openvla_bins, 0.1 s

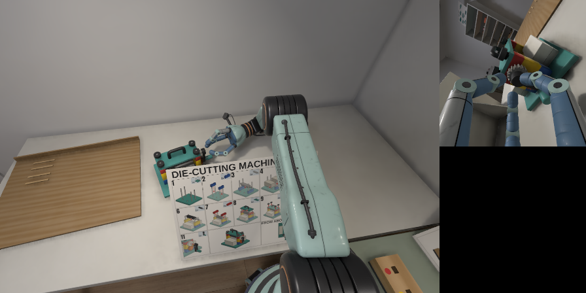R -38 -2 837, -89 39 -24, 11 69 72, 26, tips 0 -20 146, 18 11 146, -20 11 146. Base. Head -39 48. Camera 722, 0 -67 -74

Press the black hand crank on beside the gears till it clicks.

131 120 122 135 142 116 62 128 123 128 132 130 128 125 130 128 128 128 128 128 128
